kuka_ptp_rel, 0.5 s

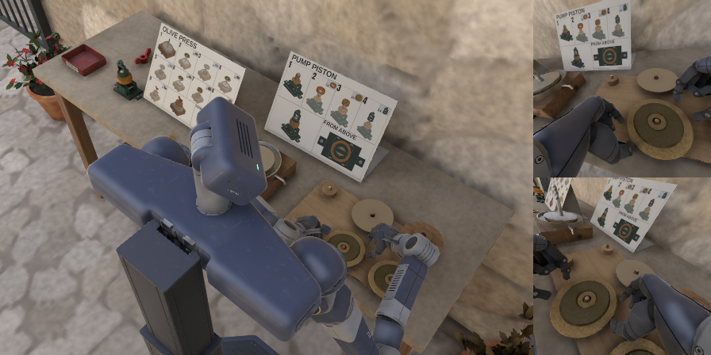R joints 68 37 -74 91 70 -73 -16, 458 -171 44, -23 36 -91, 84 54 0, 21, tips 16 21 124, 16 72 125, 6 44 73, -10 40 65, -22 39 59. L joints 10 48 -103 107 3 -102 137, 378 -48 44, 23 -36 -91, -84 -54 0, 21, tips 16 -21 124, 16 -72 125, 6 -44 73, -10 -40 65, -22 -39 59. Torso joints 638. Base. Camera -357 -465 1315, 49 42 -76, 65 -76 0

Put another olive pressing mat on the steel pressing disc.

R: PTP_REL {A1 1.13, A2 -3.23, A3 -1.96, A4 -1.30, A5 -2.26, A6 1.95, A7 -2.30}
R: GRIP(28.0)
R: SET_thumb({thumb_x -0.9, thumb_y -5.1, thumb_z 1.2})
R: SET_index({index_x -0.9, index_y 4.7, index_z 1.1})
R: SET_middle({middle_x 0.0, middle_y -0.1, middle_z 1.1})
R: SET_ring({ring_x -0.2, ring_y -0.1, ring_z 1.0})
R: SET_little({little_x 0.0, little_y 0.0, little_z 1.0})
L: PTP_REL {A1 -1.33, A2 -0.85, A3 -1.10, A4 -4.77, A5 -0.79, A6 3.69, A7 1.69}
L: GRIP(27.6)
L: SET_thumb({thumb_x -0.9, thumb_y 5.1, thumb_z 1.2})
L: SET_index({index_x -1.0, index_y -3.8, index_z 1.1})
L: SET_middle({middle_x 0.0, middle_y 0.0, middle_z 2.0})
L: SET_ring({ring_x 0.0, ring_y 0.0, ring_z 0.9})
L: SET_little({little_x 0.8, little_y 0.0, little_z 1.0})
